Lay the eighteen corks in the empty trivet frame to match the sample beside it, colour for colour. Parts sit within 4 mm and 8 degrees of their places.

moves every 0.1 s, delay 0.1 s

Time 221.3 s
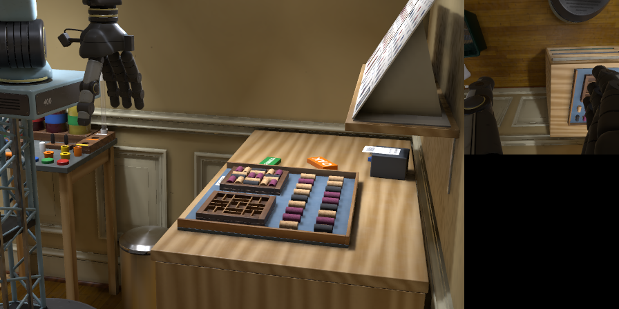C516 R436575577500600500531500595152t500408676i530590678m500590678r470590678e369438645

hold
Ri500503499r500503499
Ri500513494r500513494
Ri500520490r500520490
Ri500528483r500528483
Ri500522485r500522485
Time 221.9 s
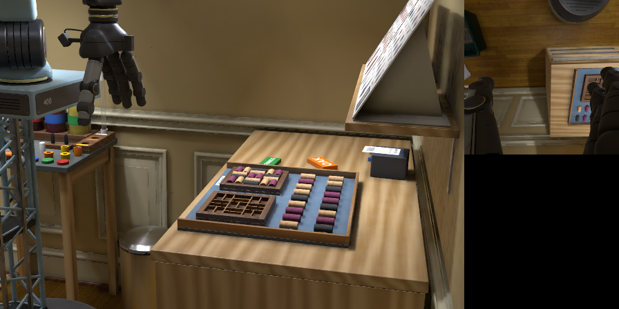C516 R436575577500600500531500595152t500408676i530605671m500590678r470605671e369438645

Ri500512490r500512490
Ri500506494r500506494
Ri500504496r500504496
Ri500505495r500505495
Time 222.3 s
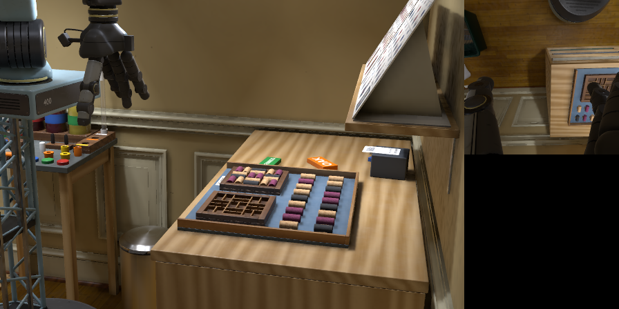C516 R436575577500600500531500595152t500407676i530619662m500590678r470619662e369438645

R504503503t500504500m500497500
R510507509t500507500m500493500
R521514518500499499500t500510500m500490500
R533522526500498498500t500511500m500490500
R541528533501498498500t500510499m500490499
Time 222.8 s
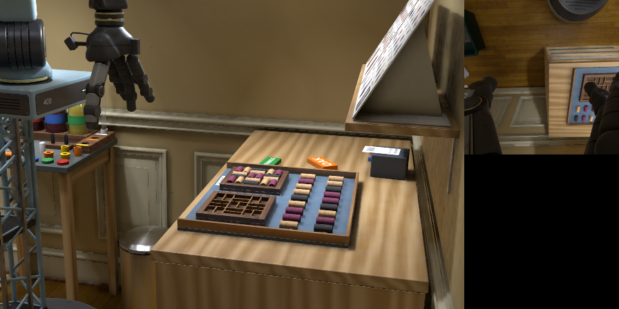C516 R442579582501600500530499595142t500416676i530619662m500581679r470619662e373440643

R546531537501498498500t500508499m500490499
R548532539501498498500t500506499m500489499
R548532540500498498500t500506500m500489500
R548532539500497498500t500507500m500489500
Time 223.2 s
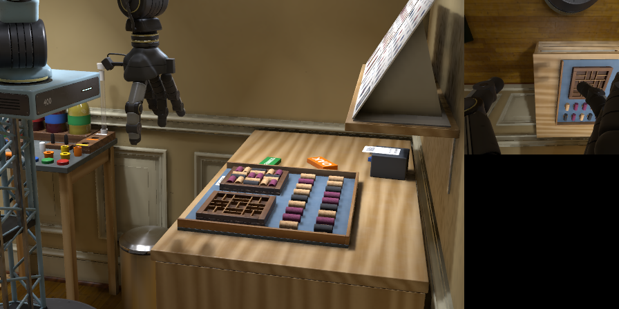C516 R458590595503600502528498596122t500425676i530619662m500570678r470619662e382443639

R548532539501497497500t500508500m500489500
R547531538501498497500t500508500m500489500
R545529537501498497500t500509500m500489500
R540520533t500509500m500488500
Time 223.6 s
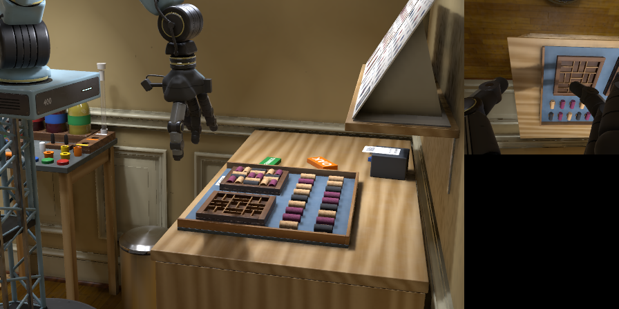C516 R478604612505600503525496597101t500432676i530619662m500556678r470619662e398451636

R534508528501499498500t500509500m500488500
R525500520500499498500t500509500m500488500
R514499512t500509500m500488500
R507500505t500509500m500488500
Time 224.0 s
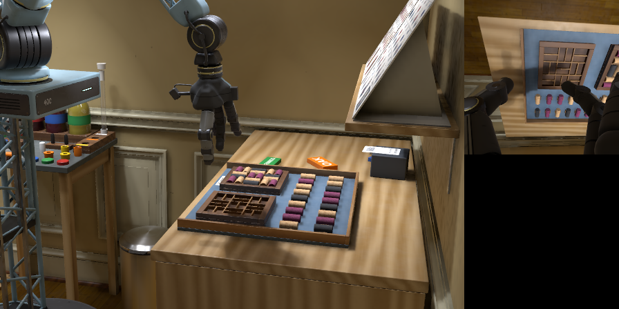C516 R492609624507600503523495597078t500442676i530619662m500543678r470619662e409455637

Rt500509500m500488500
R500500500t500510500m500489500
Rt500511500m500496500
Rt500512500m500496500
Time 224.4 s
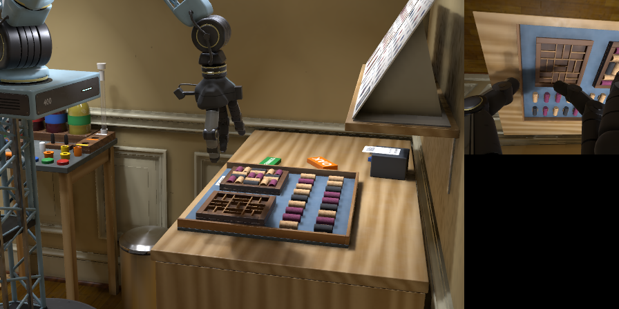C516 R494609626508600503522495597054t500452676i530619662m500529678r470619662e410456638

Rt500512500
Rt500512500
hold
Rt500510497i500504497m500484495r500504497
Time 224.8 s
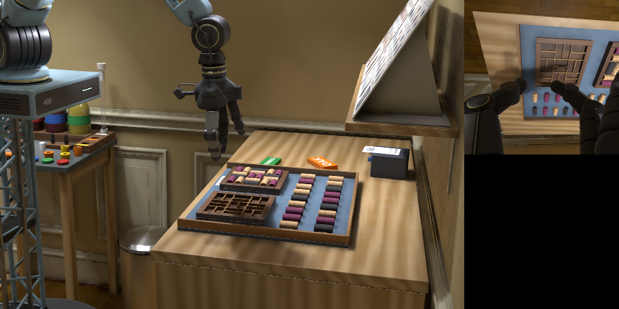C516 R494609626508600503522495597037t500465676i530619662m500525678r470619662e410456638

Rt500501500i500505495m500499500r500505495
R505502501t500503500i500505495m500502501r500505495
R513507503501500499500t500506499i500502498m500496499r500502498
R526514506t500503500i500502498m500504501r500502498
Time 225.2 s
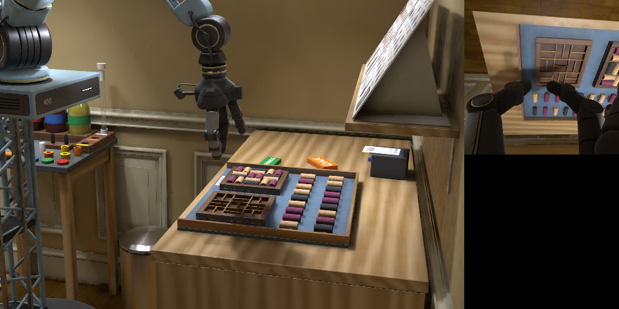C516 R495610626508600503522495597026t500471675i530623658m500521677r470623658e410456638

R539521509500500498500
R549525512500500498500t500499501
R552528513500500498500
R553528512500501497500
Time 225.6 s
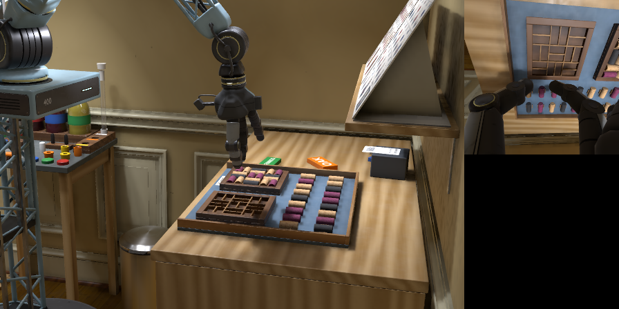C516 R509617630510599504522494597026t500474675i530624657m500523678r470624657e422465636

R554528512500501497500
R553528512500500497500
R551528512500500497500
R539530509500500497500
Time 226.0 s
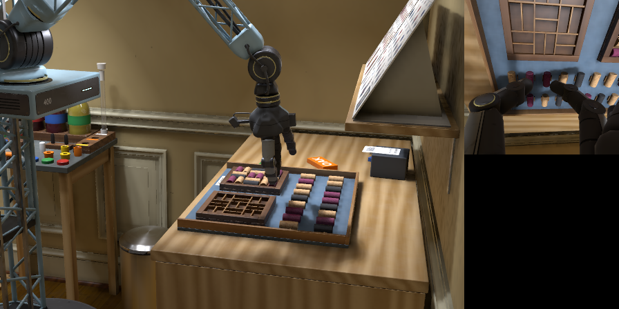C516 R534631636512599505523492597028t500473676i530625657m500524678r470625657e442484637

R523533506500500497500
R510529502
R503519500
R500509499
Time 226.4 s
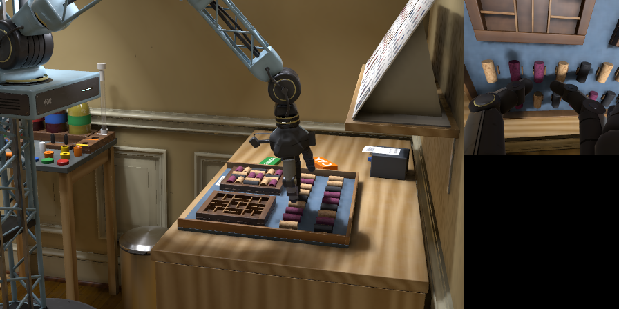C516 R543642638514599505523492597028t500473676i530625657m500524678r470625657e448493637

R499503500500500499500
hold
hold
R499501500
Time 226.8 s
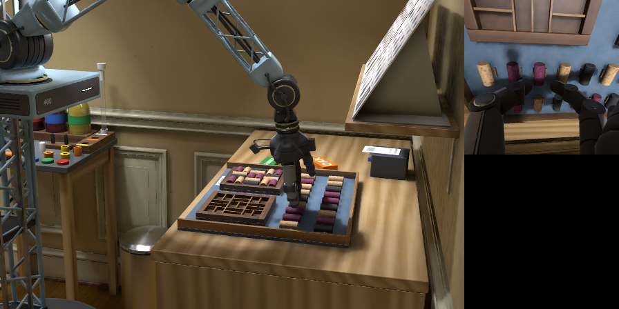C516 R543645638515599505523492597028t500473676i530625657m500524678r470625657e449494637

R499508499
R498515499
R498516500
R499511500
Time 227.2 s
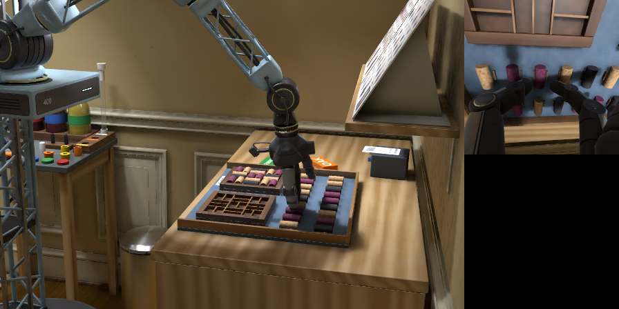C516 R543649638515599505523491597028t500473676i530625657m500524678r470625657e450497637

R499506500
R500504500t500502500m500499500
Rt500505500m500495500
R500501500
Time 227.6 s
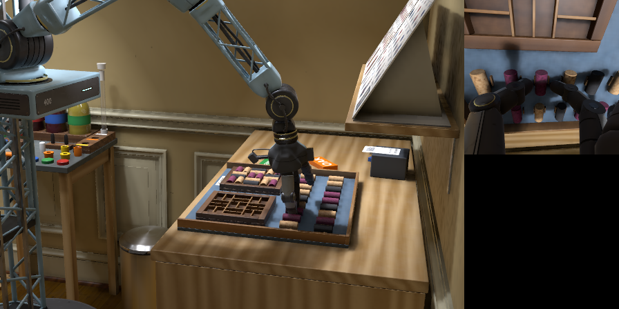C516 R542651638515599505523491597027t500473676i530625657m500524678r470625657e451498636

Rt500505500m500495500
Rt500505500m500495500
Rt500502499i500499501m500497499r500499501
Rt500502499i500496504m500496499r500496504
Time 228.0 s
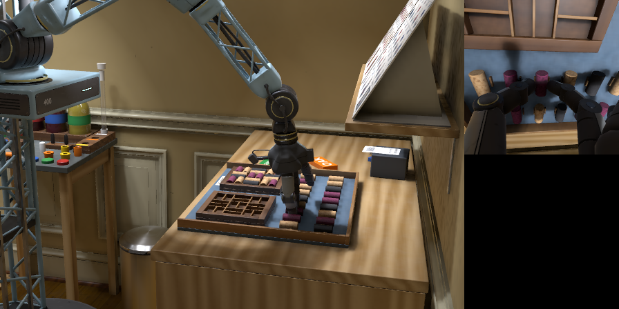C516 R542652638515599505523492597017t500479676i530625657m500519678r470625657e451499636

Rt500503499i500494505m500495498r500494505
R500496501i500493506r500493506
R499491501501503500500i500492506m500496499r500492506
R499484501502513500500i500493505r500493505
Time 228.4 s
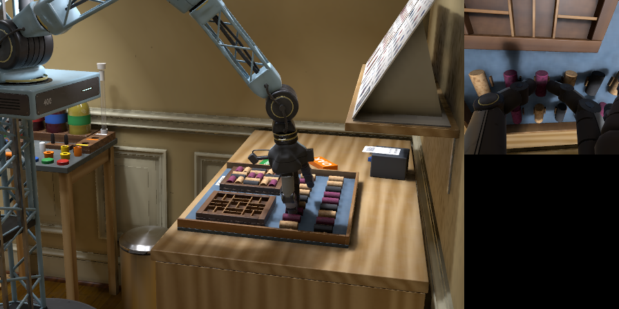C516 R542651638515599505523492597015t500479676i530619661m500518678r470619661e451498636

R497479502503525501500i500494505r500494505
R494476505504534502500i500496503r500496503
R490476509505538502500
R484483512505540502500
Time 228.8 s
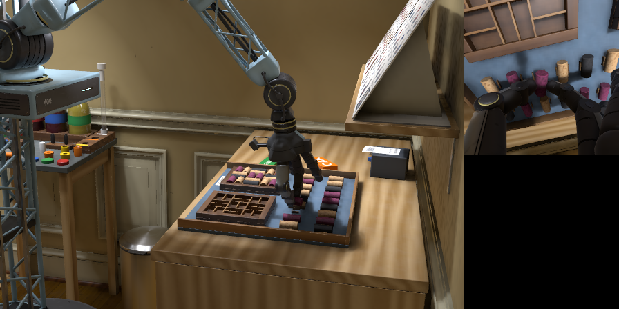C516 R541643639516599504552488585015t500480676i530612667m500518678r470612667e449491642

R480490515505540501500
R478496518505540500500
R477499518505540499500
R477502517504539498500
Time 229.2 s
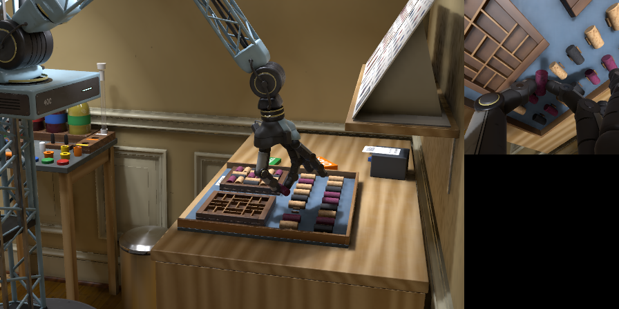C516 R534638645517599502590484541013t500480676i530611668m500517678r470611668e448480655

R479504515504536498500
R484507512503530499500
R490509508502524499500
R495509505501516499500
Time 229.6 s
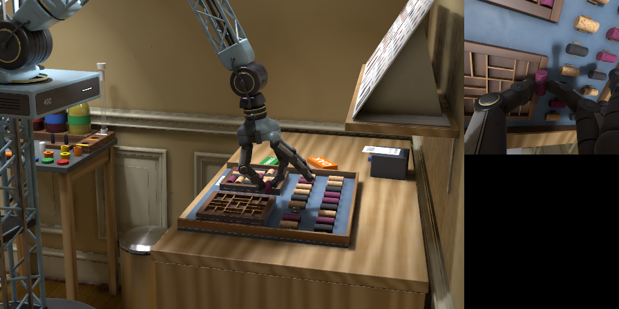C516 R525640651520598498597480490013t500480676i530611668m500517678r470611668e447475667

R498506502501508499500
R499502500500503500500
hold
hold
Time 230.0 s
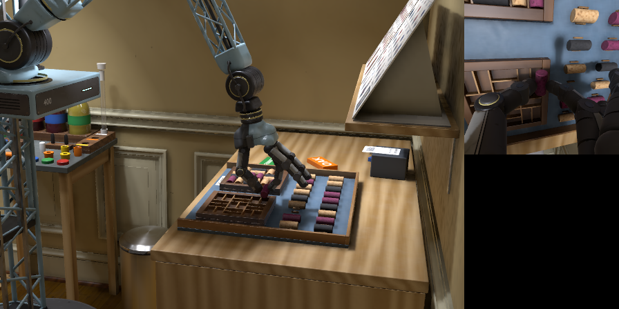C516 R524642652521598496594479474013t500480676i530611668m500517678r470611668e449476671

hold
R498505498501499500500
R497510498
R497511497501499500500
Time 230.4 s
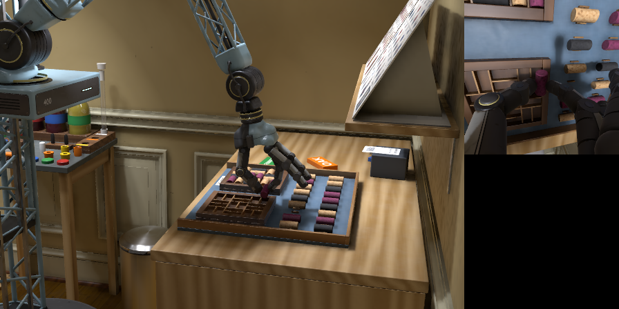C516 R523643652521598497595479475013t500480676i530611668m500517678r470611668e449476671

R499508499
R499504499
R499502498
R500503498t500501500m500499500
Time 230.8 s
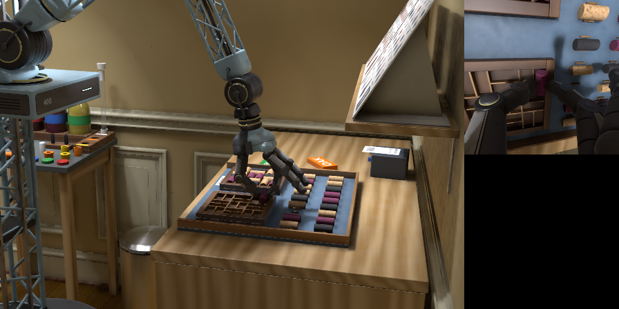C516 R523646651520598498595480475013t500480676i530611668m500517678r470611668e450478668

R500506500t500499500m500501500
hold
Rt500498500m500501500
Rm500502500
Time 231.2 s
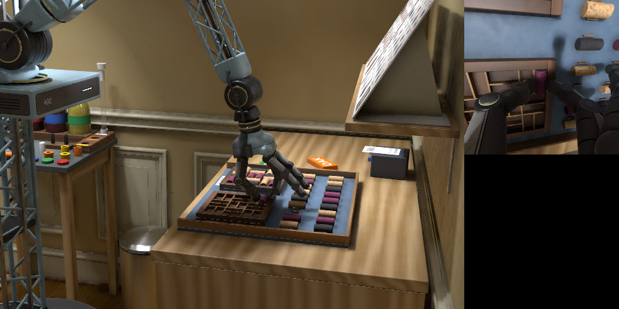C516 R523648651520598498595480475015t500480676i530611668m500517678r470611668e451480667

Rt500497500i500502498m500504500r500502498
Ri500508494r500508494
Ri500511492r500511492
R500496500t500496500i500510493m500504500r500510493
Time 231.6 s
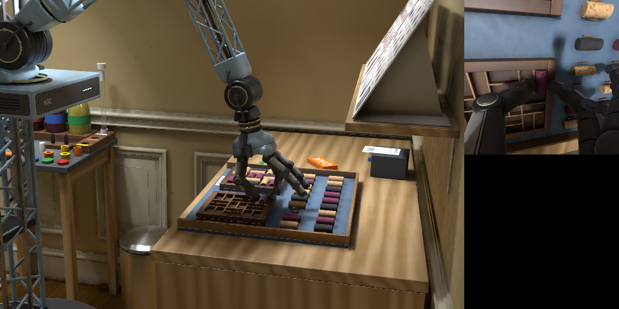C516 R523648651520598498595480475021t500477676i530615664m500521678r470615664e451480667

R501492500499498500500i500506495r500506495
R503486499499488501500i500503497r500503497
R507483499498476502500i500502498r500502498
R514483497497467502500
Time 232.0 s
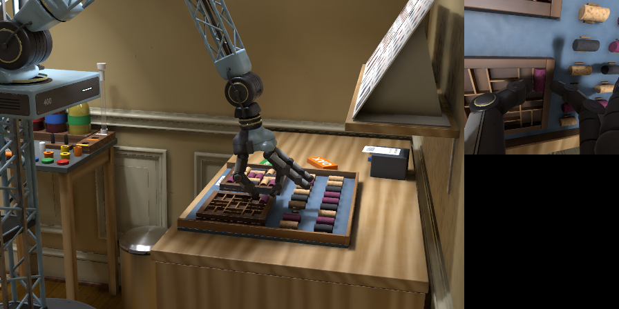C516 R523645651520598498596480482027t500474676i530621660m500524678r470621660e449478667

R520487499496462502500i500503497r500503497e498504483
R524493499495460502500i500504496r500505496e502510482
R526498499495459502500i500504496e505515480
R526500498495460501500e505518478
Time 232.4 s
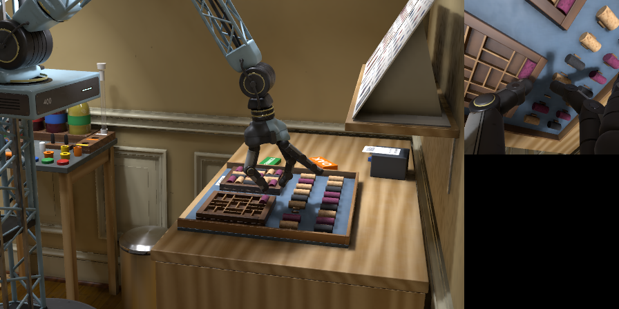C516 R532640651516599502590484541028t500473676i530621661m500524678r470622660e449481657

R526500499495460499500r500503497
R524503499495461498500
R521507499496464498500
R515511499497470498500r500503497
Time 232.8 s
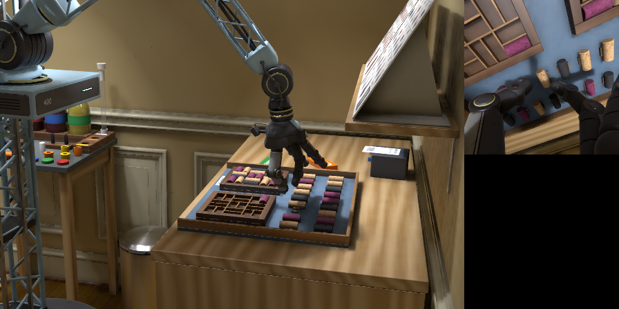C516 R541640650515599504558488581028t500473676i530621660m500524678r470623659e451487650

R508512499497476498500
R503509500498485498500
R501504500499492499500
R500502500500497499500
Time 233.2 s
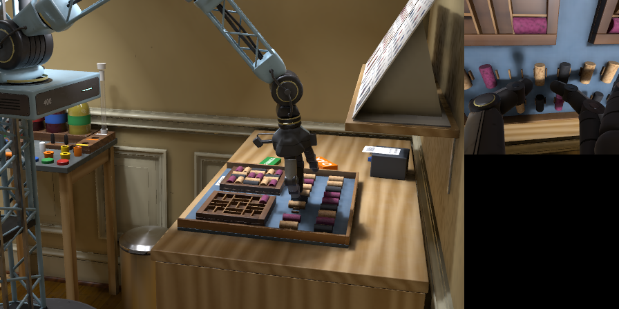C516 R545645650515599505525491596028t500473676i530621660m500524678r470622659e452494644

hold
hold
hold
R499507500
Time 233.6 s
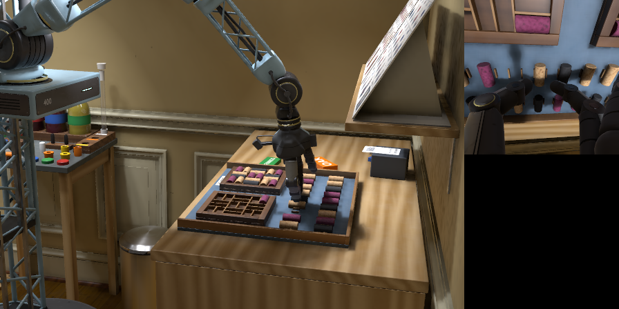C516 R546645650516599506523491597028t500473676i530621660m500524678r470622659e452494643

R498515500
R499516500
R500511500
R499506500
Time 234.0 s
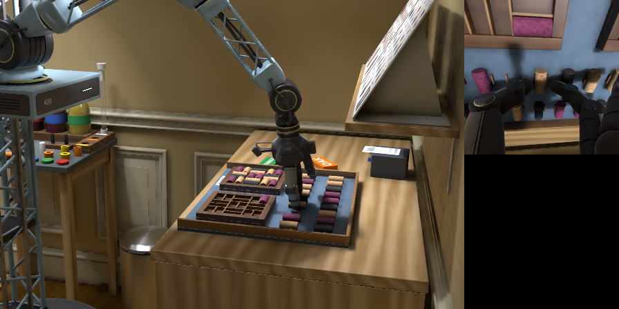C516 R545650650516599506523491597028t500473676i530621660m500524678r470622659e453497643

R499504500t500501500i500504496m500499500r500502498
R500502500t500505500m500496500
hold
Rt500505500i500504496m500496500r500503497
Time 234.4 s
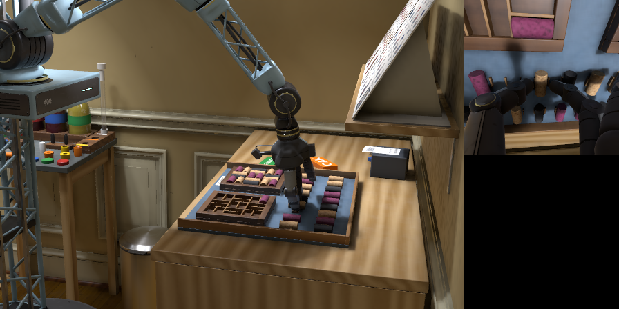C516 R545652650516599506523491597024t500475676i530621661m500522678r470621660e454498643

R500500500t500505500m500496500
Rm500496500
Rt500502499i500504496r500503497
R500499500t500502499i500501499m500496498r500500499
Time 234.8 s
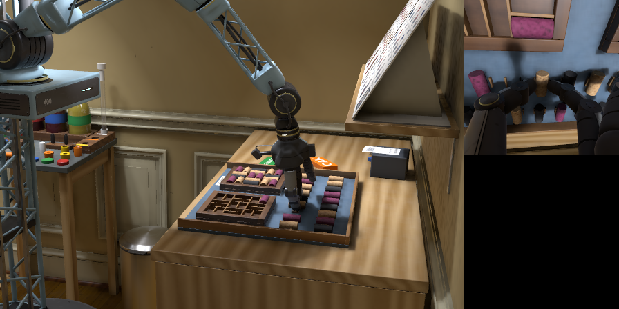C516 R545652650516599506523491597016t500480676i530620661m500519678r470621660e454498643

R500496500t500503499i500499500m500495498r500499501
R499490500500502500500i500499501r500499501
R497482500501513501500m500496499r500499500
R494476501503526502500i500501499
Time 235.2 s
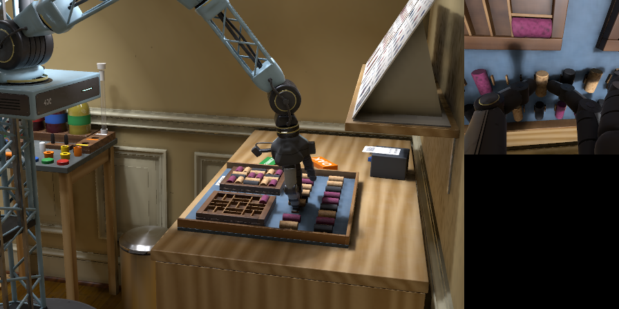C516 R545649650516599505526491596015t500480676i530616665m500518678r470618663e454497644

R488475503504535502500
R481478503505538502500r500494504
R475485504505539501500i500498501
R470492504505540501500i500497502
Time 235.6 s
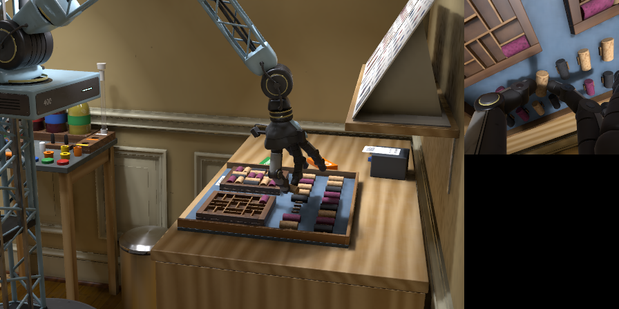C516 R539639651516599503569486571015t500480676i530616664m500518678r470614665e450486652

R467498504505540500500i500496503
R468500504505540499500i500496503
R469502504505538499500
R471504504504536499500
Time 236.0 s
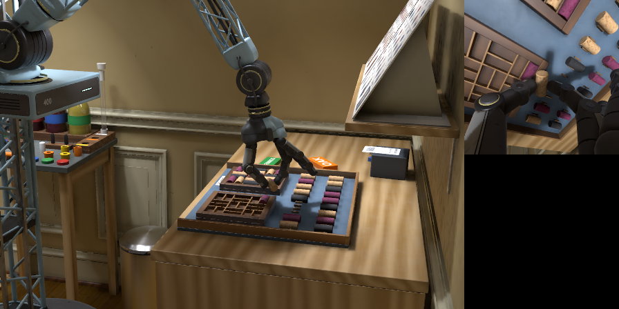C516 R526638652518598501596482520015t500480676i530612667m500518678r470611667e446476661

R477507504503530498500
R484509503502524498500
R492508501501515499500
R497506500500508500500
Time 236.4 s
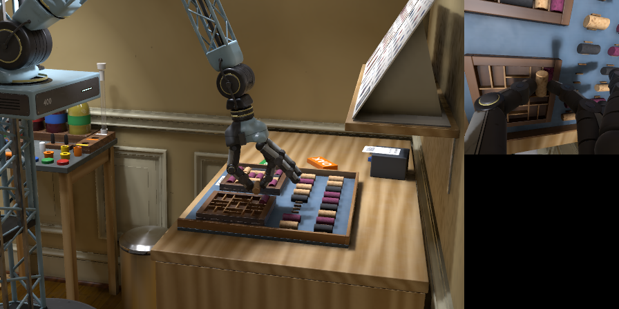C516 R517641653521598497595479479015t500480676i530611668m500518678r470611668e446473669

hold
hold
R500500500
hold
R500501500
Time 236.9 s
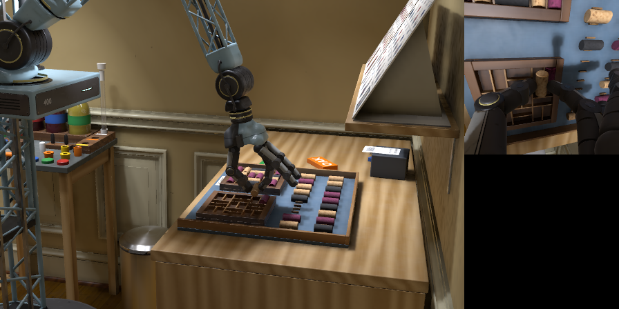C516 R517642653521598496595479475015t500480676i530611668m500518678r470611668e447473671

R499505498501500500500
R498509497
R498510497
R499507500t500502499m500497499
